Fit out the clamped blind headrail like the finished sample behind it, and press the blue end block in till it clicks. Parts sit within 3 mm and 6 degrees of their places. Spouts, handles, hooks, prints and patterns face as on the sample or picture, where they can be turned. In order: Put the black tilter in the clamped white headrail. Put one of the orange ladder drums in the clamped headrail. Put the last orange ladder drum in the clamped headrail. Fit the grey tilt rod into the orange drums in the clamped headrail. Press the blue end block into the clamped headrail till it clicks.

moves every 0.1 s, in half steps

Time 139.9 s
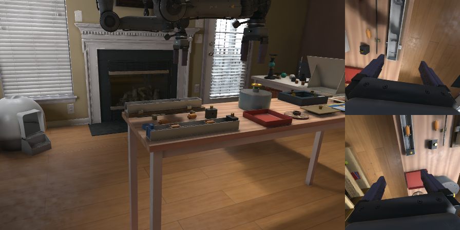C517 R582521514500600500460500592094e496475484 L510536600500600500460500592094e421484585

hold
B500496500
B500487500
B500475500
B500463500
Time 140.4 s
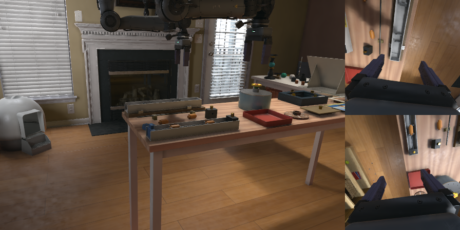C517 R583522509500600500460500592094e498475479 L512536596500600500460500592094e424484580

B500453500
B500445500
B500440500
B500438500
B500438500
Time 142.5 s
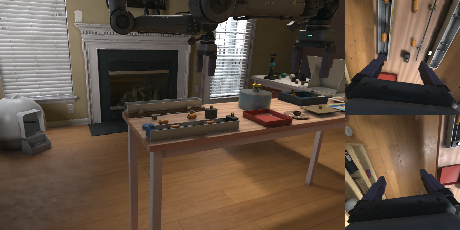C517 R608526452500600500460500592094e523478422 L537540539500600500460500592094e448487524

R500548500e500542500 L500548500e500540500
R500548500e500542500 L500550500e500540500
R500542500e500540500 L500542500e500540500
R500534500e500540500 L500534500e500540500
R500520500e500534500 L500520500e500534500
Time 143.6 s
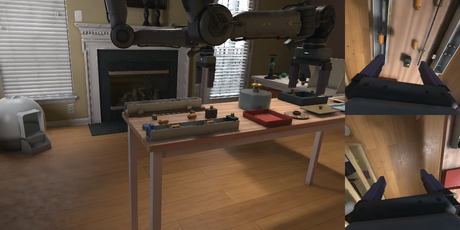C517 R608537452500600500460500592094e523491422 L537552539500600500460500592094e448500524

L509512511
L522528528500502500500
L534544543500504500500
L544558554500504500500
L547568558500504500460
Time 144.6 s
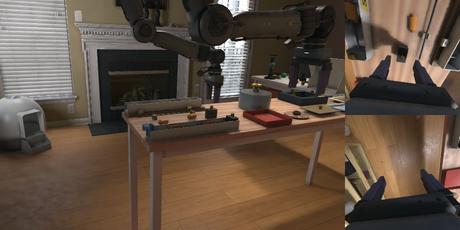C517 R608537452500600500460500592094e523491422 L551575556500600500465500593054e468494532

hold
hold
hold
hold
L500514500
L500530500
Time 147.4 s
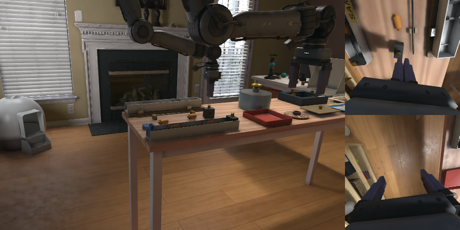C517 R608537452500600500460500592094e523491422 L549570563502600500491500600000e465495535

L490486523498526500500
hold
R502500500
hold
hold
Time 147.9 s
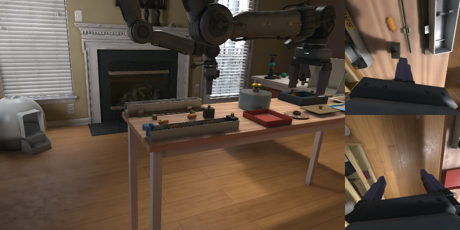C517 R608537452500600500460500592094e523491422 L548568565501600499499501600000e464495536

L500500498500498500500
L501500492500494500500
L502500482500486502500
L504504474502478502500
L506522474502478500500
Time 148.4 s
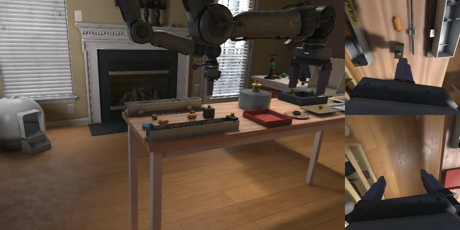C517 R608537452500600500460500592094e523491422 L548569561500600500486500599000e464495534

L504538478502482500540
L501532488500490502540
L500520496500498500540
L500508500500500500540
L498504500500500500538
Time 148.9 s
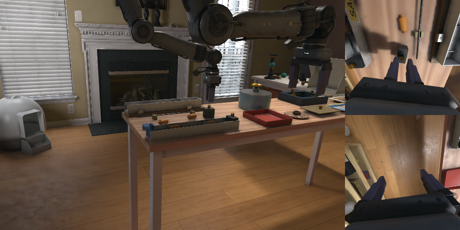C517 R608537452500600500460500592094e523491422 L548576559500600500480500598023e466495534

hold
hold
hold
hold
L500514498
L500530498
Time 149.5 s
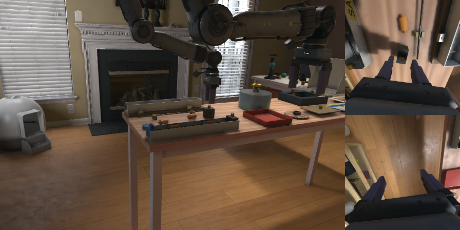C517 R608537452500600500460500592094e523491422 L549578559500600500480500598047e466495534

L500540498
L500542500
L500534502
L500524500
L500512500
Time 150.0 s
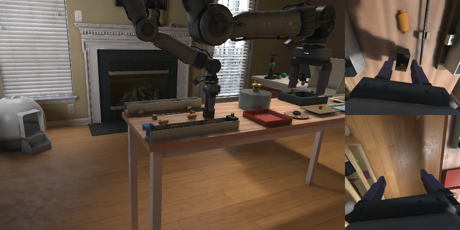C517 R608537452500600500460500592094e523491422 L549586559500600500480500598047e470493535

hold
hold
L500500500500500500460
L500500500500500500460
L500500500500500500460
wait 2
L500500500500500500463
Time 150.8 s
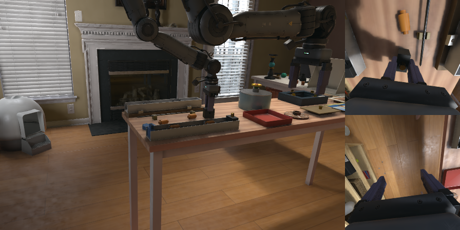C517 R608537452500600500460500592094e523491422 L548587559500600500480500598031e470493536

hold
hold
L500498500
L500494500
L500484500
L500462504500504500500
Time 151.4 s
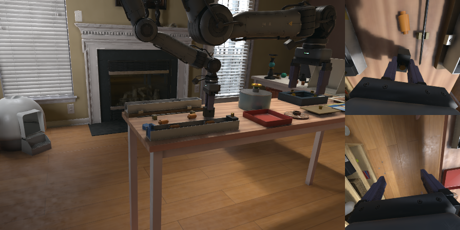C517 R608537452500600500460500592094e523491422 L548584559500600500481500598031e469493535

L497442512500512500500
L494434524498522500500
L489440531498530500500
L489454535498534498500
L487470535500534498500
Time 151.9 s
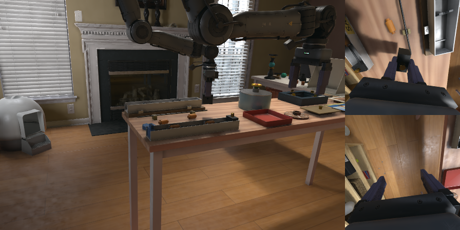C517 R608537452500600500460500592094e523491422 L546570565501600499503501600031e463495536

L489480535500536498500
L489486535498536500500
L489490535498534500500
L489492535498534498500
L487496535500536498500
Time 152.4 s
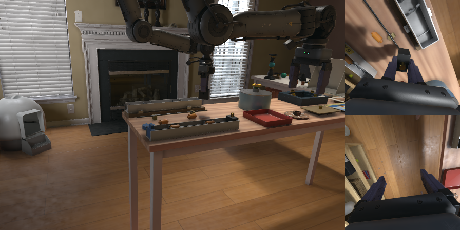C517 R608537452500600500460500592094e523491422 L543566576502600497539502592031e463494540

L487498535500536498500
L489498535498534498500
L489500535498534498500
L487500535500536498500
L485500535500534498500
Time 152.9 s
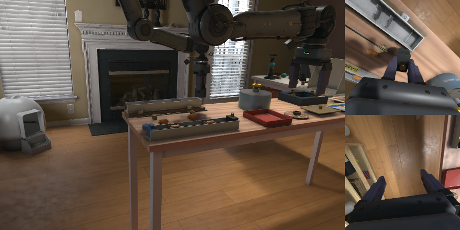C517 R608537452500600500460500592094e523491422 L539566585503600496568501573031e463492547

L487500535498534498500
L489500537498536498500
L489502535498536498500
L487504535500532500500
L487508529500528500500
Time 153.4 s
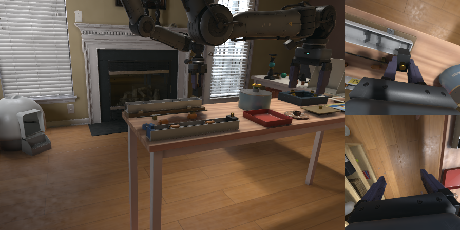C517 R608537452500600500460500592094e523491422 L536567594503600494586501550031e464488557

L492512523500524498500
L495514514
L500512504500504500500
L502508500
hold
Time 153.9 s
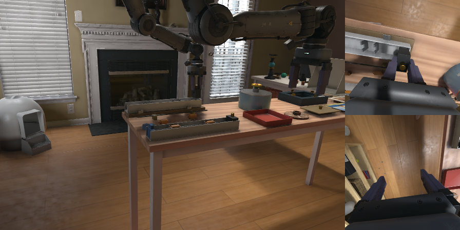C517 R608537452500600500460500592094e523491422 L535570597503600494592500540031e465486561

hold
hold
L500506498
L500510498
L498508502
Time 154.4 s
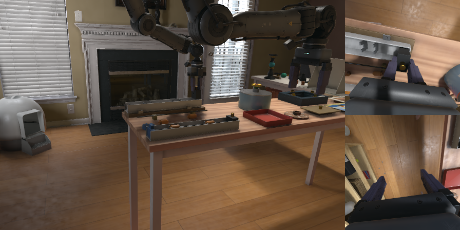C517 R608537452500600500460500592094e523491422 L535572597503600493592500540031e465486561

L500504504
L502512502508502503500
L504522496514502505500
L504532496510500503500
L502538498
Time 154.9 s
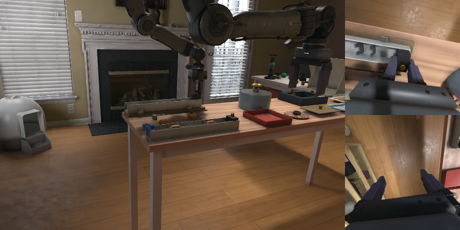C517 R608537452500600500460500592094e523491422 L536577597501600500592500539031e465485561

L498544498
L496544498
L494538495
L492532495
L494520497
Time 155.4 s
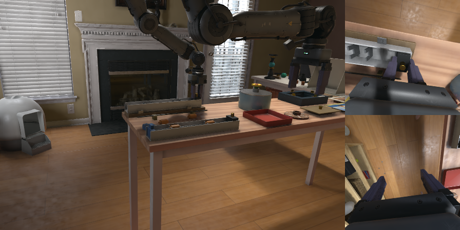C517 R608537452500600500460500592094e523491422 L536582597501600500592500539031e468484561

L496508498500498500512
L498504498
L498502498500500500500
hold
hold
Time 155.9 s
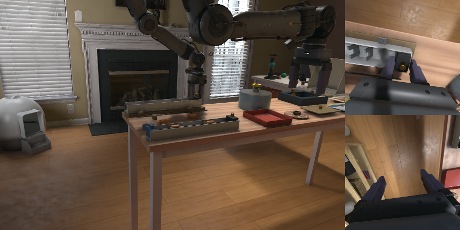C517 R608537452500600500460500592094e523491422 L535582597500600500592500539043e468484562

L500500500
hold
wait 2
L500494500
L500482500
L499458492
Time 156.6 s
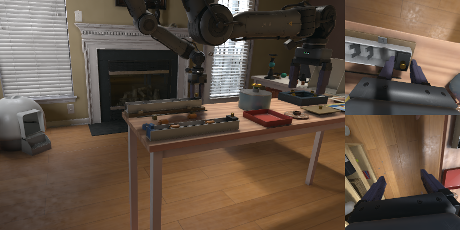C517 R608537452500600500460500592094e523491422 L535580597501600500592499539043e467484561

L498440480500498500500
L491448447500494500500
L483468414500492502522e460546430
L479488394498490502500
L479498390498490500500
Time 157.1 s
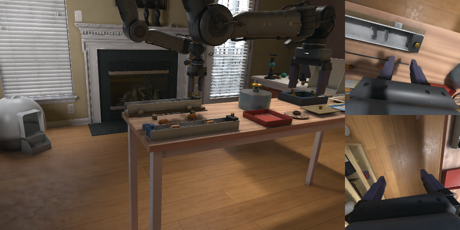C517 R608537452500600500460500592094e523491422 L533569583500600500590500544043e457494548

L481502392500490500500
L481506392500490502500
L483524400498490502500
L485546418498492500500
L490566455500496500500
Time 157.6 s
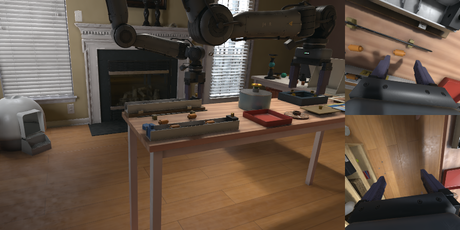C517 R608537452500600500460500592094e523491422 L527574553500600500585500553065e446499536

L497572486
L500550502
L500526502
hold
hold
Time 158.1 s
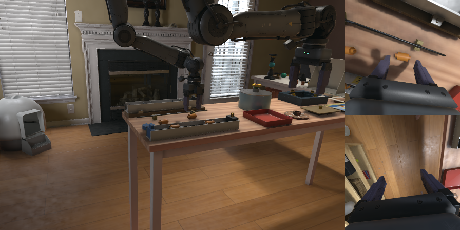C517 R608537452500600500460500592094e523491422 L527586551500600500585500553065e447498541

hold
hold
L500512500
L500526498
L500536500
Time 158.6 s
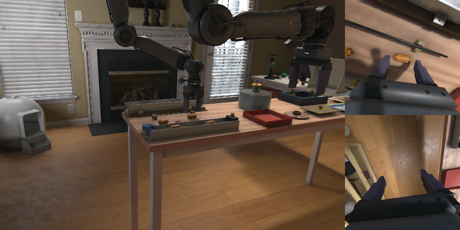C517 R608537452500600500460500592094e523491422 L527589551500600500585500553065e447498542

L500540500
L500532500
L500520500
L500510500
hold
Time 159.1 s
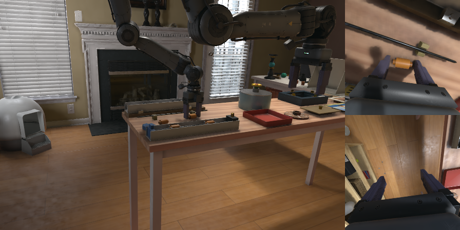C517 R608537452500600500460500592094e523491422 L527596551500600500585500553065e451497543

L500500500
L500500500500500498460
L500500500500500500460
L498500500500500500460
hold
hold
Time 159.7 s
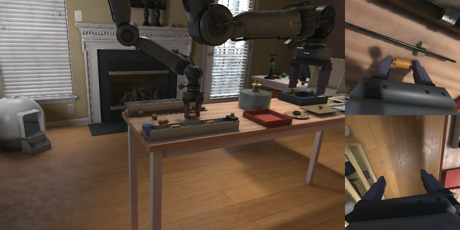C517 R608537452500600500460500592094e523491422 L527595551501600500585500553051e450497543

L500500500500500500460
L500500500500500500490
L500494500500500500490
L500482502500500500490
L498458504
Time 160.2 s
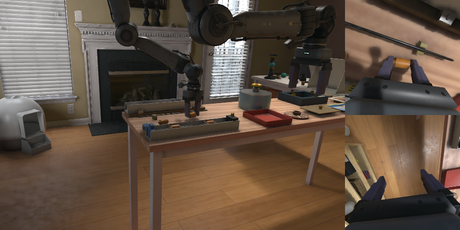C517 R608537452500600500460500592094e523491422 L527593551501600500585500553048e449497543

L493432511500500502500
L485418531498504504500
L476420550497506506500
L460444571497508508500
L450468586495512510500e511500493
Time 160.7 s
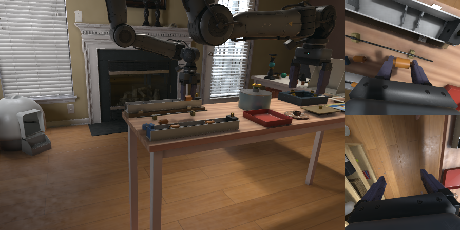C517 R608537452500600500460500592094e523491422 L519574564496600498587504548048e445499539

L448488596495512510500
L452502592495512510500
L459518579497510508500
L469530558497506506500
L481528529
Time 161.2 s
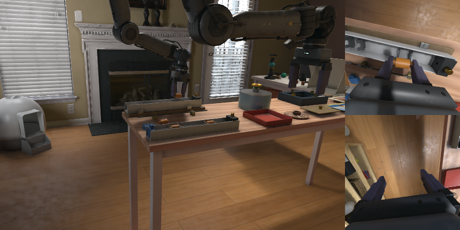C517 R608537452500600500460500592094e523491422 L508578585489599495591512540048e447496548

L495518510
hold
hold
hold
L500502498
hold
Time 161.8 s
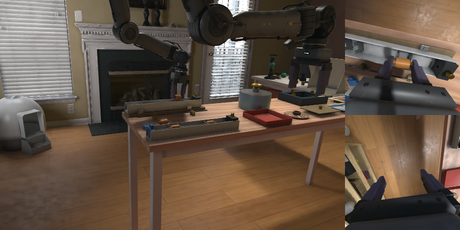C517 R608537452500600500460500592094e523491422 L508580585489599495591512540048e446495550

L500508500500502500500
L502512500
L504508502
L506502503
L504502502500500498500
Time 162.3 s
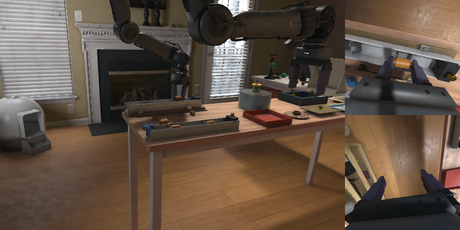C517 R608537452500600500460500592094e523491422 L509581585489599495591512539048e447495552

L502506500502500496500
L500514500505500490500
L500520500505500486500
L500518500505500488500
L500514500505500490510
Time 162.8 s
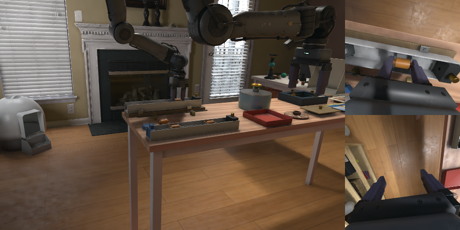C517 R608537452500600500460500592094e523491422 L509585585497600499592503540048e441495552

hold
hold
hold
hold
hold
L500500500500500498500
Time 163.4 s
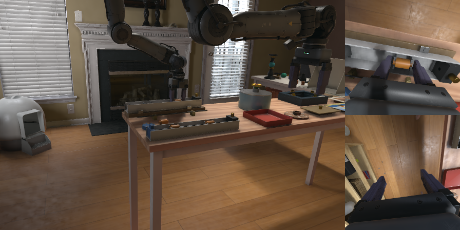C517 R608537452500600500460500592094e523491422 L509586585500600500592500540058e439495552

hold
L498500500
hold
hold
L500494500
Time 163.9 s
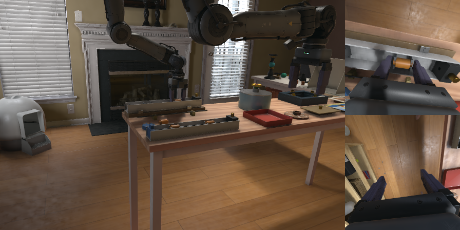C517 R608537452500600500460500592094e523491422 L509586585501600500592500540058e438495552

L500482498
L501456494
L495438484
L486446451500496502500
L477466418500492502506
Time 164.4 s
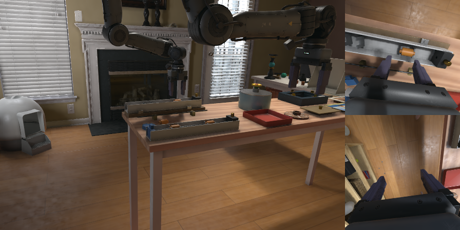C517 R609537452500600500460500592094e523491422 L507574578500600500591500542058e436498545

L471486397498490500500
L469496395500490500500
L469500395500490502500
L469502393498490500500
L469502393498490500500
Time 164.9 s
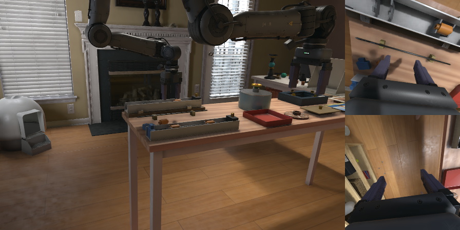C517 R609537452500600500460500592094e523491422 L498573549500600500586500550064e421499528

L469502395500490500500
L473510399500490500500
L474524407500492500500
L483548438
L492564473498498500500
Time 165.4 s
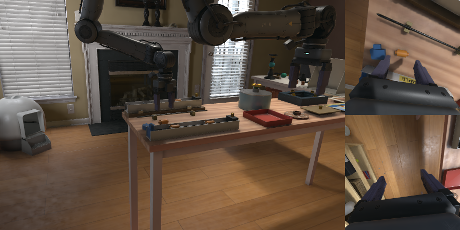C517 R608537452500600500460500592094e523491422 L492580526500600500583500556064e410496535

L498550498
L500526502
L500510500
hold
hold
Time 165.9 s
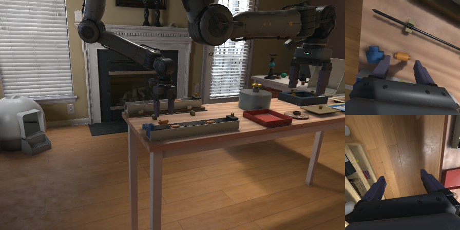C517 R608537452500600500460500592094e523491422 L492586526500600500583500556064e412495539

L500512500
L498526500502500500500
L498536502
L500538502
L500532500
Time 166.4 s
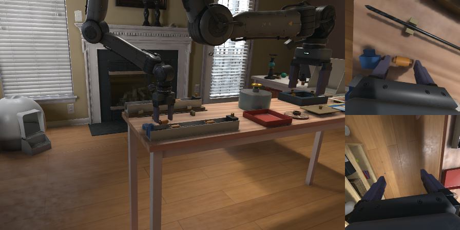C517 R608537452500600500460500592094e523491422 L492594526500600500583500556064e415496542

L500520500
L500510500
hold
hold
L500498500500500500460
L500500500500500500460
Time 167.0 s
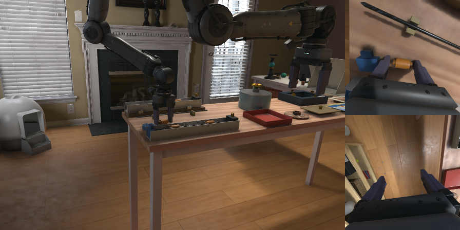C517 R608537452500600500460500592094e523491422 L492596527500600500583500556064e416496542

L500500500500500500460
hold
L500500500500500500460
L500500500500500500490
L500500500500500500490
L500494500500500500490
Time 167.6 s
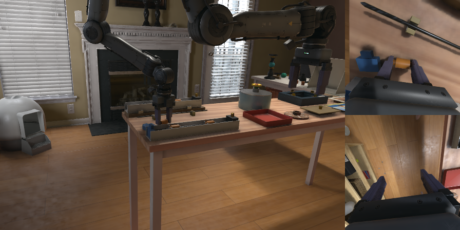C517 R608537452500600500460500592094e523491422 L492595527500600500583500556048e416496542

L500484500
L498462504e479498484
L493438509498502502500e468496475
L486426527498504502500e463496463
L478424548498506504500e467500443
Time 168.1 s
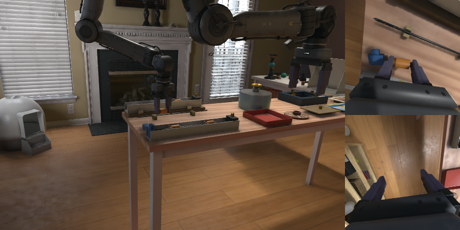C517 R608537452500600500460500592094e523491422 L490583529500600499583501555048e410495537

L466440569497508506500e484504428
L457460585497510508500
L450480590497512508500
L450494592497512508500
L452502594497512508500e546514474
